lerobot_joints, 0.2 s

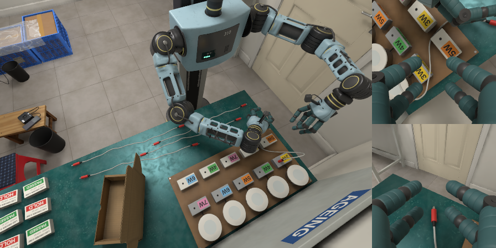R joints 51 9 -50 66 109 -85 10, 436 98 109, -49 80 -36, 85 52 0, 27, tips 19 -21 131, 19 22 131, -19 22 131, -19 -22 131. L joints 88 38 -77 72 107 -87 -7, 568 144 188, -2 -43 -90, -74 61 -28, 27, tips 19 22 131, 19 -22 131, -19 -22 131, -19 22 131. Torso joints 644. Base. Camera 659 -423 816, -41 22 -88, 44 90 2
{"right_j1.pos": 50.7, "right_j2.pos": 9.0, "right_j3.pos": -50.4, "right_j4.pos": 66.0, "right_j5.pos": 109.5, "right_j6.pos": -85.0, "right_j7.pos": 9.5, "right_grip.pos": 24, "right_thumb_x.pos": 18.6, "right_thumb_y.pos": -21.5, "right_thumb_z.pos": 131.2, "right_index_x.pos": 18.6, "right_index_y.pos": 21.7, "right_index_z.pos": 130.8, "right_middle_x.pos": -18.6, "right_middle_y.pos": 21.7, "right_middle_z.pos": 130.8, "right_ring_x.pos": -18.6, "right_ring_y.pos": -21.5, "right_ring_z.pos": 130.8, "left_j1.pos": 88.3, "left_j2.pos": 37.6, "left_j3.pos": -76.8, "left_j4.pos": 72.0, "left_j5.pos": 106.5, "left_j6.pos": -87.1, "left_j7.pos": -7.3, "left_grip.pos": 25, "left_thumb_x.pos": 18.6, "left_thumb_y.pos": 21.7, "left_thumb_z.pos": 131.4, "left_index_x.pos": 18.6, "left_index_y.pos": -21.9, "left_index_z.pos": 131.0, "left_middle_x.pos": -18.6, "left_middle_y.pos": -22.3, "left_middle_z.pos": 131.2, "left_ring_x.pos": -18.6, "left_ring_y.pos": 22.4, "left_ring_z.pos": 131.0, "t1.pos": 644.4, "forward.pos": 0.0, "left.pos": 0.0, "turn_left.pos": 0.0}

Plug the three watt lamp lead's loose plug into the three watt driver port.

{"right_j1.pos": 47.6, "right_j2.pos": 5.9, "right_j3.pos": -52.4, "right_j4.pos": 61.0, "right_j5.pos": 107.3, "right_j6.pos": -83.1, "right_j7.pos": 3.9, "right_grip.pos": 20, "right_thumb_x.pos": 18.6, "right_thumb_y.pos": -17.5, "right_thumb_z.pos": 131.2, "right_index_x.pos": 18.6, "right_index_y.pos": 17.7, "right_index_z.pos": 130.8, "right_middle_x.pos": -18.6, "right_middle_y.pos": 17.7, "right_middle_z.pos": 130.8, "right_ring_x.pos": -18.6, "right_ring_y.pos": -17.5, "right_ring_z.pos": 130.8, "left_j1.pos": 88.3, "left_j2.pos": 37.6, "left_j3.pos": -76.8, "left_j4.pos": 72.0, "left_j5.pos": 106.5, "left_j6.pos": -87.1, "left_j7.pos": -7.3, "left_grip.pos": 25, "left_thumb_x.pos": 18.6, "left_thumb_y.pos": 21.8, "left_thumb_z.pos": 131.4, "left_index_x.pos": 18.6, "left_index_y.pos": -22.5, "left_index_z.pos": 131.6, "left_middle_x.pos": -18.6, "left_middle_y.pos": -23.0, "left_middle_z.pos": 131.0, "left_ring_x.pos": -18.6, "left_ring_y.pos": 22.5, "left_ring_z.pos": 130.9, "t1.pos": 644.5, "forward.pos": 0.0, "left.pos": -0.1, "turn_left.pos": 0.0}
